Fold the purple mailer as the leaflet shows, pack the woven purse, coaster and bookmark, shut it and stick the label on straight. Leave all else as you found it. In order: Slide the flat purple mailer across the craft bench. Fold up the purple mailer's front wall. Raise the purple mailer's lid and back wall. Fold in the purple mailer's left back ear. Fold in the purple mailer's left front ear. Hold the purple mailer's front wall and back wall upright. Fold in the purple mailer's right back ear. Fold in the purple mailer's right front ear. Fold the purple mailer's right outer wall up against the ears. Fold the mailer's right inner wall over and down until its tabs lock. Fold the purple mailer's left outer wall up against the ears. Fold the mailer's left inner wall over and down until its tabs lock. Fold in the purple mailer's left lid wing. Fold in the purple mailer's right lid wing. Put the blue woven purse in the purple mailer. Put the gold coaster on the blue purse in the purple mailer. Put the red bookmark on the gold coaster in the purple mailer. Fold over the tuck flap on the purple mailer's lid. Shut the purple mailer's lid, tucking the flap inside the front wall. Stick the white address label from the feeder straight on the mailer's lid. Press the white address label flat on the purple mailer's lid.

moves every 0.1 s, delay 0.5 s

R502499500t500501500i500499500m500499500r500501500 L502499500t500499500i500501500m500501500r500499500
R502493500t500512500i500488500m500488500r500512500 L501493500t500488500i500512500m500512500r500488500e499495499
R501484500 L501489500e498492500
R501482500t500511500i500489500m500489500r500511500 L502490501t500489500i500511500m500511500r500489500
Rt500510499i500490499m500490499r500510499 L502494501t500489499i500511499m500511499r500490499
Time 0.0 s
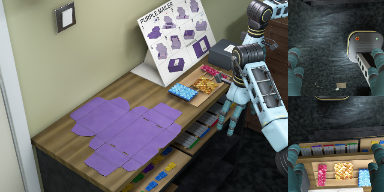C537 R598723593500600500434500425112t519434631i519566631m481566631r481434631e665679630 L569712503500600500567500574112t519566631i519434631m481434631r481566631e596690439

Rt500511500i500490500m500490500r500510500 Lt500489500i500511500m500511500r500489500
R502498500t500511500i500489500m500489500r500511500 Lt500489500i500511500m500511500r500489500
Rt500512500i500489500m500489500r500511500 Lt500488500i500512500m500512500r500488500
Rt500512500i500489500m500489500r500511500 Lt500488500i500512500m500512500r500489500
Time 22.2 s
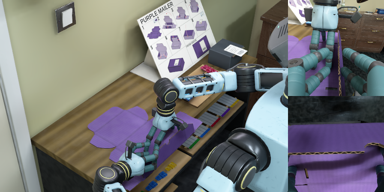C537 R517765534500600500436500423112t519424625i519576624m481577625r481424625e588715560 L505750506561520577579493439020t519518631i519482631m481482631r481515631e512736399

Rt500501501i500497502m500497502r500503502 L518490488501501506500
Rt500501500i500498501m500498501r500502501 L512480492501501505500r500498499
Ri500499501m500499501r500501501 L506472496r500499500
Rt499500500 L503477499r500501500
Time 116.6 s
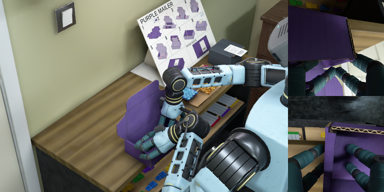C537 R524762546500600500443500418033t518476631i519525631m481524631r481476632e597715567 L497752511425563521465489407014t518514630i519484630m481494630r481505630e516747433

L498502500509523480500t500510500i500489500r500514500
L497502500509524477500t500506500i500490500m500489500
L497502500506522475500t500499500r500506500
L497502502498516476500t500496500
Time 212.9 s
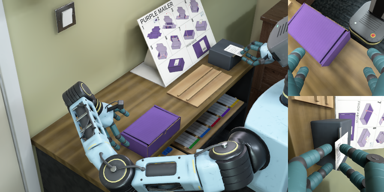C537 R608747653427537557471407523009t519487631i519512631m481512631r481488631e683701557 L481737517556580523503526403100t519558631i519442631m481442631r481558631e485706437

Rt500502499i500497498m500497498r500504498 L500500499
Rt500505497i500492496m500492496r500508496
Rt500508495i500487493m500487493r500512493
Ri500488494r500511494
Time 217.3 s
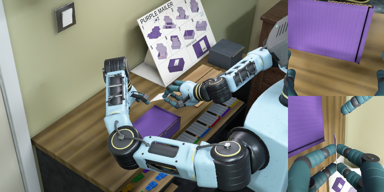C537 R519735555432550553461413531000t519495630i519507630m481507630r481495630e611702579 L489740540516598510447517417112t519578623i519422624m481422624r481578623e489700459

hold
hold
L501499499
hold
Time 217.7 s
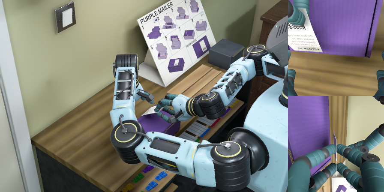C537 R514736541432550553461413531000t519495630i519507630m481507630r481495630e598705572 L491741543508599510440513421112t519578623i519422624m481422624r481578623e491699462

hold
hold
R501500501m500487493
hold
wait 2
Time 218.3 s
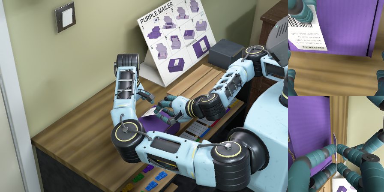C537 R514736541432550553461413531000t519495630i519507630m481507630r481495630e598705572 L491741544508599510440513421112t519578623i519422624m481422624r481578623e491699462

R501503499 L500501498
R500507500 L499502496
R500511500 L498505493
R500514500 L496507490
R502515499500500499500 L496510488501501500500
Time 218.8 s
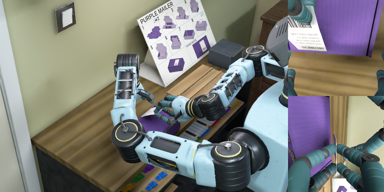C537 R514736541432550553461413531000t519495630i519507630m481507630r481495630e598705572 L491741544508599510440513421112t519578623i519422624m481422624r481578623e491699462

R503514498499500498500 L495511487
R505513497498500497500 L496512487
R506513496497500496500 L497513489
R505511496497500497500 L499513492
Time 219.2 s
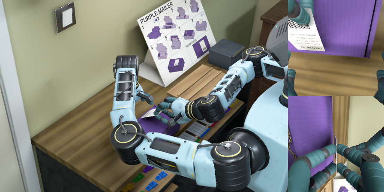C537 R514739541432550553461413531000t519495630i519507630m481507630r481495630e598706572 L490742542508599511440513421112t519578623i519422624m481422624r481578623e490700460

R503507497498500498500 L500514494
L501514497
R502501499499500499500 L502516498
L502515498
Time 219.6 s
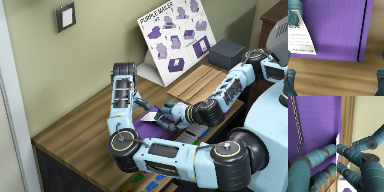C537 R515744541433553552458415532000t519495630i519507630m481507630r481495630e599709571 L488746538508599512439514422112t519578623i519422624m481422624r481578623e489702456

L502513498
L502509499
hold
Li500504502
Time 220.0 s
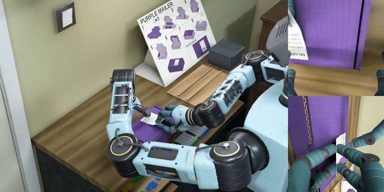C537 R515746540434555551456417534000t519495630i519507630m481507630r481495630e599709571 L488752537508599511439514422112t519578623i519422624m481422624r481578623e489705454

Li500505503
Li500506504
hold
Li500507505
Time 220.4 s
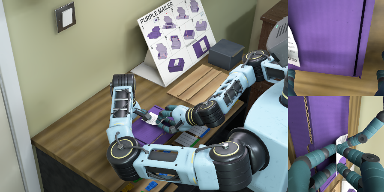C537 R516746540435556551456417534000t519494630i519507630m481507630r481495630e599709571 L488754536509599513439516422112t519578623i519419621m481422624r481578623e489706453

Li500508505
R500498501t500502499i500494497m500494497r500505498 Li500509505
R498494502498500498500t499500500i500499500m500501500r500501500 Li500508505
R497492503498500497500t500498500i500502500m500502500r500498500 Li500509505
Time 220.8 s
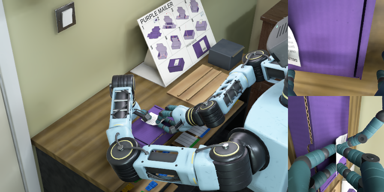C537 R516746540435556551456417534000t519494630i519507630m481506630r481495630e599709571 L488754536510599513439516422112t519578623i519418621m481422624r481578623e489706453

R496491504t500496500i500504500m500504500r500495500e498491502
R496491504t500498500i500502500m500501500r500498500 Li500509505m500501501
R495491504t500497500i500503500m500503500r500497500 Li500510505
R499493501t500487500i500511500m500511500r500487500
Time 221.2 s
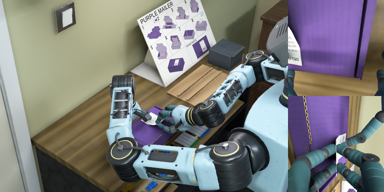C537 R515746540435556551456417535000t519494630i519507630m481507630r481495630e599709571 L488754537510599513439516422112t519578623i519420622m481421623r481578623e489706453

R504495497t500472500i500523501m500523501r500471500 Li500510505
R510497493t500470499i500521500r500469499 Li500510505m500501500
R515498489t500476498i500515500r500473497
R517498487t501486498r500483497 Li500511506
